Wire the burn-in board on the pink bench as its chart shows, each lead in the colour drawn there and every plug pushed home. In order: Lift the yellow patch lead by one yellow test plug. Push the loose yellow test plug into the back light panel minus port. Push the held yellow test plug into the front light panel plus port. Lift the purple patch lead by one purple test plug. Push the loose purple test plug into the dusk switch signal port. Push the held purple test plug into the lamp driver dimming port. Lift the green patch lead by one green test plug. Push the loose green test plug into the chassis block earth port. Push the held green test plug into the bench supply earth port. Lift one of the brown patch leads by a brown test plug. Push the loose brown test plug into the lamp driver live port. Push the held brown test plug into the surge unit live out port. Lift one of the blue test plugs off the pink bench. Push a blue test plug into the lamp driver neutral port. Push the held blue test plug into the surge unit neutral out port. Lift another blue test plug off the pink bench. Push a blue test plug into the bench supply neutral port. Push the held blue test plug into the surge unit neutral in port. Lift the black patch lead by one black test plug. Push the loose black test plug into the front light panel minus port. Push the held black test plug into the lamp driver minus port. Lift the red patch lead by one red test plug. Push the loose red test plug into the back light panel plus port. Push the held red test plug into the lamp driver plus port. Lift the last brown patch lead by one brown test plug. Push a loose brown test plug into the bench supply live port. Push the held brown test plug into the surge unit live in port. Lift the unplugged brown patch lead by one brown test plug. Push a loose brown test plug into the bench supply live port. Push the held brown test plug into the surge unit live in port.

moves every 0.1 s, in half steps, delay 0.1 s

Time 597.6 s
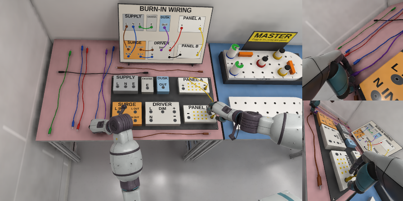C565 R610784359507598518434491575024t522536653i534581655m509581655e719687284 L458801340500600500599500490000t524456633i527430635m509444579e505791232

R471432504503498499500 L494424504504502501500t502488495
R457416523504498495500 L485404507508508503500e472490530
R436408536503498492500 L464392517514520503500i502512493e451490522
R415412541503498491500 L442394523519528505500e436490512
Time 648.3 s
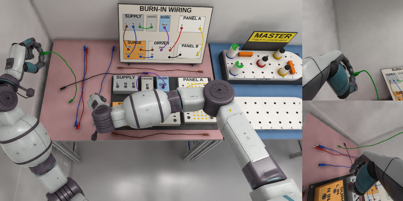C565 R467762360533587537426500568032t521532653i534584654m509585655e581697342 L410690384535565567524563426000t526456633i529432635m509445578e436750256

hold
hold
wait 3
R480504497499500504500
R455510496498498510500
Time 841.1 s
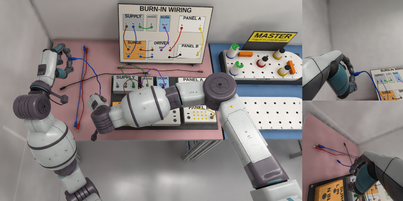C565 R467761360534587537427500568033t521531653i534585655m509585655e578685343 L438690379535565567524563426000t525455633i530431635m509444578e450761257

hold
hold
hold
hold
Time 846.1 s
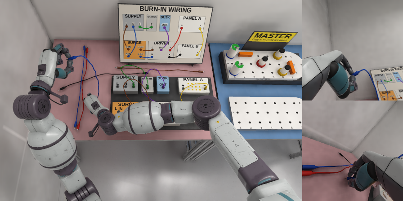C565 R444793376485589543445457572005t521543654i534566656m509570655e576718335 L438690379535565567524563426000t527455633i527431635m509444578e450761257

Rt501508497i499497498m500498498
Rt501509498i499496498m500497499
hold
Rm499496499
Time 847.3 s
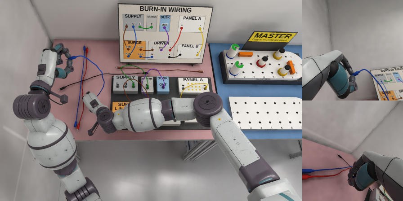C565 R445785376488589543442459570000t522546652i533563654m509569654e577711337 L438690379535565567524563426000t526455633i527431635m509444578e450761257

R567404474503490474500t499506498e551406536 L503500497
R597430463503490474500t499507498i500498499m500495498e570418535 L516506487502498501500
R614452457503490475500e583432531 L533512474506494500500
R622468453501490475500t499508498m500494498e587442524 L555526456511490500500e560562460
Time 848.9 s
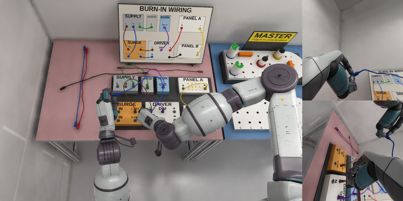C565 R522766349525582552413495549000t522547653i534563654m509569655e630675348 L478723357512540591540582458000t525455633i527430635m509444578e487793206

R507546505
R501524503
hold
hold
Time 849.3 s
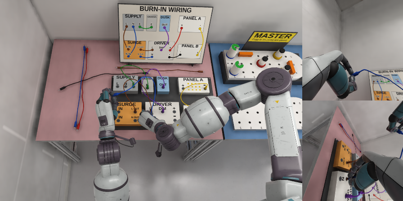C565 R523775350525581552413495549000t521546652i534564654m509569654e630681348 L477723357513540591541581458000t525455633i527430635m509444578e487793206

R500500500
hold
hold
hold
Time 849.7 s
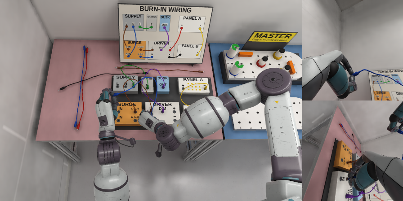C565 R523776350525581552413495549000t521546652i534564654m509569654e630681348 L477723357513540591541581458000t525455633i527430635m509444578e487793206

hold
R502510501488500508500
R503520499477500517500
R506524502474500518500 Li503512492
R505520504479500516500t498507498i500499500m500495498
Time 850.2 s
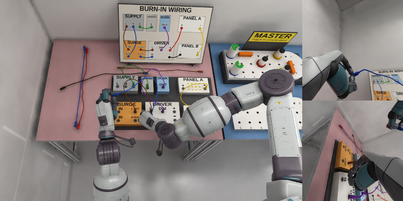C565 R523778350521586546414495550000t521546652i534564654m509569654e635683347 L477723357513540591541581458000t525455633i527430635m509444578e487793206

R502516507488500510500t498508498e528506493
R498512510t498507498
R495510507t498505498
R499516502t498506498 L500502500
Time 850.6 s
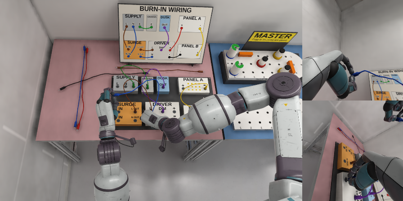C565 R524781351514592537414493551000t521546653i534563654m509569654e640685345 L478723357513540591541581458000t525455633i530431635m509444578e487793206

R502514501m500494497
Rt502507499i498496499m500496499
Rm500497499
Rt503505499
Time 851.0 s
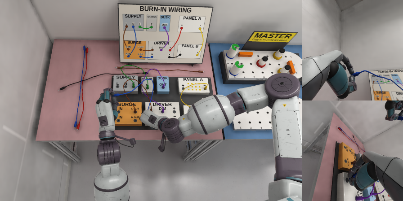C565 R523783351514592537414493550000t519548652i534565655m509567653e640686345 L478723357513540591541581458000t525455633i530431635m509444578e487793206

hold
Rt502506498
Rt502507498i499494498m500496499
hold
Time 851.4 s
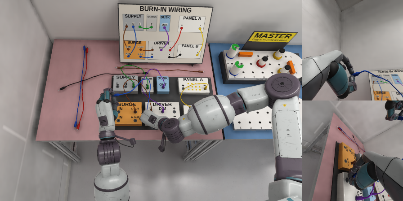C565 R523783351514592537414493550000t520548652i534565655m509566653e640686345 L477723357513540591541581458000t525455633i530431635m509444578e487793206

hold
R502492501
R502482501
R499474502t502506498m500497499
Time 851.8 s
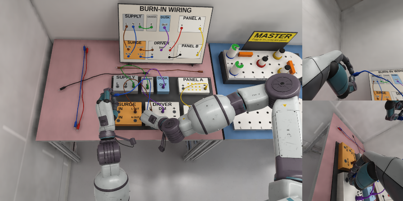C565 R523782351514592537414493550000t520548652i534564655m509566654e641686345 L477723357513540591541581458000t525455633i530431635m509444578e487793206

R500476500
R500484500
hold
hold
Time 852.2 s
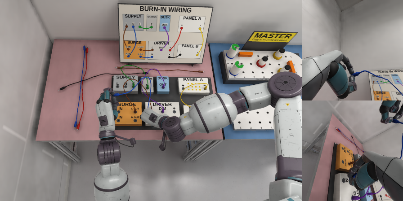C565 R524778351514592537414493550000t520548652i534564655m509566654e642683345 L478723357513540591541581458000t525455633i530431635m509444578e487793206

R500500500
hold
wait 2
R502498501491508512500e519504494 Lt502491496
R505496504481516523500
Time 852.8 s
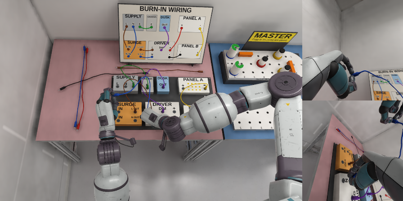C565 R524778351514592537414493550000t520547652i534564655m509566654e641683345 L478723357513540591541581458000t525455633i530431635m509444578e487793206

R510492508473524533500
R512492507470526536500t502507498
R511494504471524532500t502508498i498494498m500496498e560530475
R507496505478518526500e546520481
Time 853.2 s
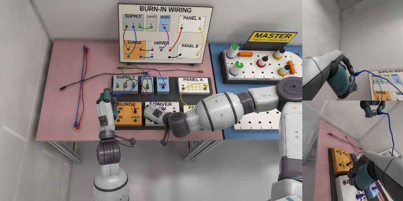C565 R524777351500598520425487564000t520548652i534564655m509566654e652688342 L478723357513540591541581458000t525455633i530431635m509444578e487793206

R503498503488512515500
hold
hold
hold
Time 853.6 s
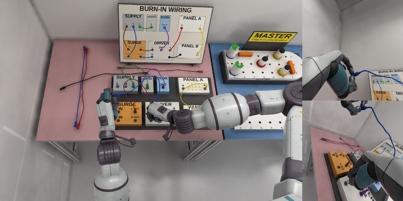C565 R525776351490599511433485573000t520548653i534564655m509566654e658691339 L478723357513540591541581458000t525455633i530431635m509444578e487793206

hold
hold
hold
hold
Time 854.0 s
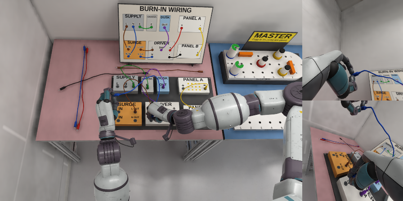C565 R525776351490599511433485572000t520548653i534564655m509566654e658691339 L478723357513540591541581458000t525455633i530431635m509444578e487793206

hold
R499510497
R500522494499500502500
R501526496
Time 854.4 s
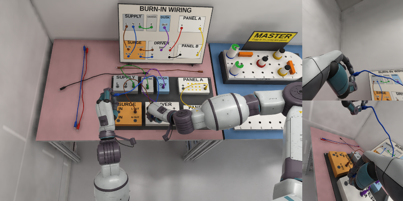C565 R525777351490599511433485572000t520548653i534564655m509566654e658691339 L478723357513540591541581458000t525455633i530431635m509444578e487793206

R502522501
R499514504498500499500
R498512506
R498510506
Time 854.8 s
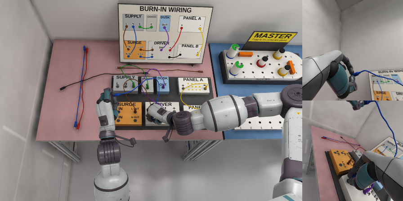C565 R525781351489599510433486573000t520548653i534564655m509566654e658695338 L478723357513540591541581458000t525455633i530431635m509444578e487793206

R500512500
R501508498
hold
hold
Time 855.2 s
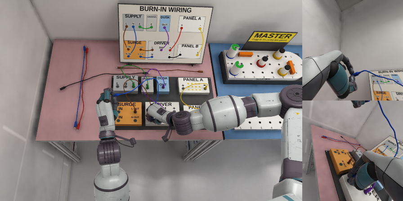C565 R525783351489599510433486573000t520548653i534564655m509566654e658696338 L478723357513540591541581458000t525455633i530431635m509444578e487793206

hold
R500510500t502513496i497492497m499494498
R501518498t503516495i497491497m499493497e497506501
R501524498i497490496e497510501
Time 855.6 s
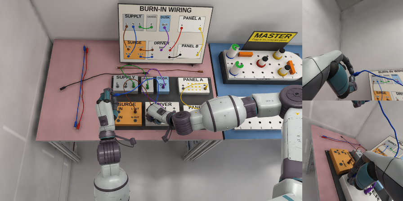C565 R525784351489599510433486573000t520548653i534564655m509565654e658696338 L478723357513540591541581458000t525455633i530431635m509444578e487793206

R503524499t503516495m499493497e498512499
R503528499500500500500e499516497
R501526503
R499520504
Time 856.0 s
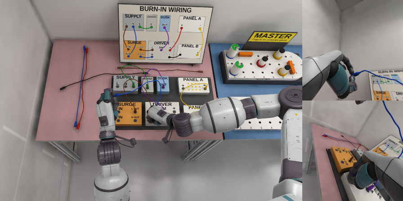C565 R525786351489599510432485572000t520552652i533560654m508562653e658698338 L478723357513540591541581458000t525455633i530431635m509444578e487793206

hold
hold
hold
hold
Lt502491497i500512491
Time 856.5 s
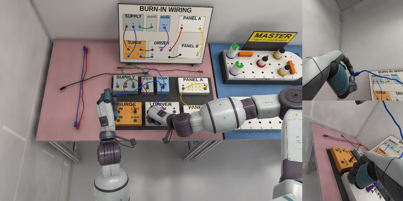C565 R525786350489599510432485572000t520552651i533560654m508562653e658698338 L478723356513540591541581458000t525455633i530431635m509444578e487793206

hold
hold
hold
hold
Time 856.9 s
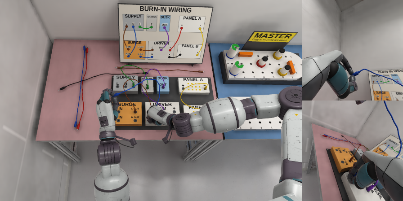C565 R525786350489599510432485572000t520553651i533560654m508562653e658698338 L478723356513540591541581458000t526456633i527431635m509444578e487793206

hold
R499516504t503509496i498496498m500497498
R499514504t503499499i501506501m501505500
R499510502t502487501i501514501m501514501
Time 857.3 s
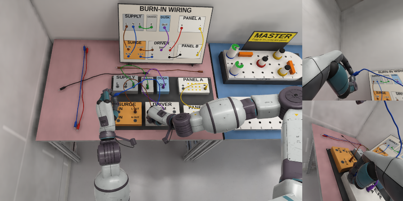C565 R525787350489599510432485572000t520553651i533560654m508563653e658698338 L478723356513540591541581458000t526456633i527431635m509444578e487793206

R497506501t502483502i501518501m501512501
R496502500t501481504i500517501m501515503
R496498500t501480504i499515501m501515503
R501500498t501483503i499505500m500508501
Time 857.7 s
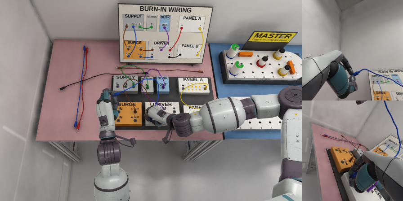C565 R525786351489599510432485572012t521544651i534577654m509575653e658698338 L478723357513540591541581458000t526456633i527431635m509444578e487793206

R503500497t500486502i500499500m500501500 L500502500
R503500499
Rt499500500m500498500
Rt500507499m500499500
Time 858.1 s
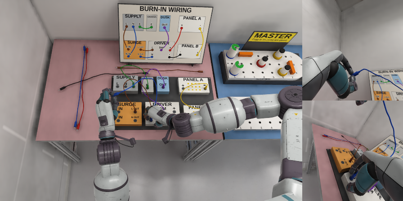C565 R525786350489599510432485572034t522527654i533581654m509582654e658698338 L477723357513540591541581458000t526456633i527431635m509444578e487793206

Rt500508499
hold
Rt500503500
hold
